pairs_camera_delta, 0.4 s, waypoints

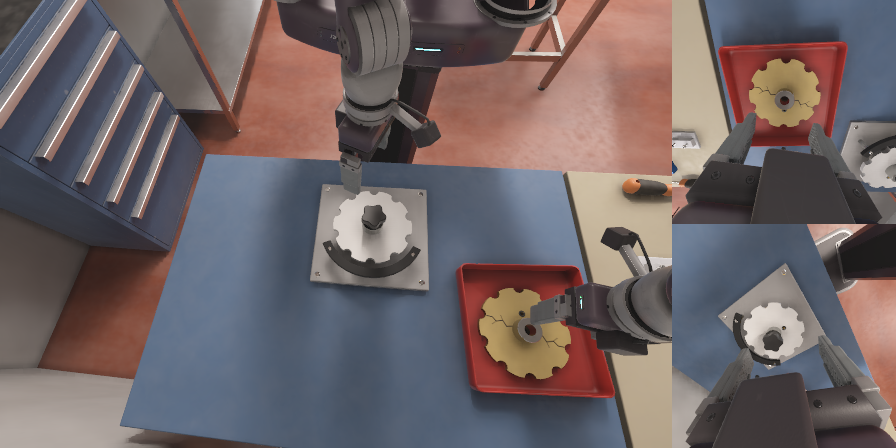R 52 -105 519, 6 41 91, 48 -81 34, 94. L 355 150 464, 6 40 91, -97 -21 15, 76. Base. Camera 1498, -6 -40 -92

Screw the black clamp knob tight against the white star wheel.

R: position x=-3 y=-8 z=+1 rotation rx=+0.5 ry=-0.2 rz=+0.0 | L: position x=+0 y=+1 z=+0 rotation rx=-0.1 ry=+0.1 rz=+0.0
